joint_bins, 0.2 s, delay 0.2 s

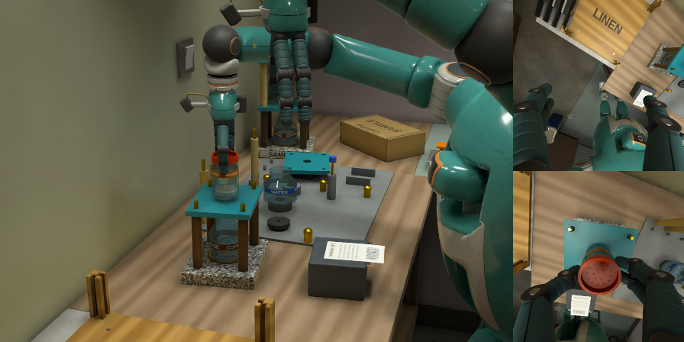R joints 103 63 -69 85 -80 100 -36, 530 -235 239, 0 -2 -100, -14 -99 2, 46, tips 0 -32 145, 12 31 146, -12 32 147. L joints 138 56 -85 62 -60 115 -49, 492 187 468, 0 0 -100, 0 -100 0, 126, tips 0 75 145, 12 -74 147, -12 -74 147. Torso joints 462. Base. Camera 671 1088 703, -14 -93 -34, -99 16 -1

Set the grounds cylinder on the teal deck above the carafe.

128 128 128 128 128 128 128 63 128 128 128 128 128 128 128 128 128 128 128 128 128 128 128 128 255 128 128 128 128 128 128 128 128 128 128 128 128 128
